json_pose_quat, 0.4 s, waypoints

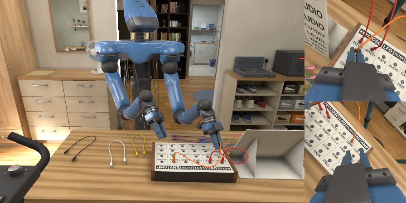R 638 143 966, 60 38 -71, 75 -57 33, 28. L 647 428 912, 59 24 -77, 38 -92 0, 9. Base. Camera 1498 93 1469, -94 0 -35, 0 100 1
{"right": {"position": [0.638, 0.143, 0.966], "rotation": [0.016, -0.800, -0.463, -0.382], "gripper": 0.028}, "left": {"position": [0.647, 0.428, 0.912], "rotation": [0.066, -0.921, -0.184, -0.336], "gripper": 0.009}, "base": [0.000, 0.000, 0.000]}

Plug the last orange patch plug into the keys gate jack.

{"right": {"position": [0.637, 0.139, 0.963], "rotation": [-0.028, -0.753, -0.525, -0.396]}, "left": {"position": [0.647, 0.428, 0.908], "rotation": [0.065, -0.922, -0.183, -0.336], "gripper": 0.000}}
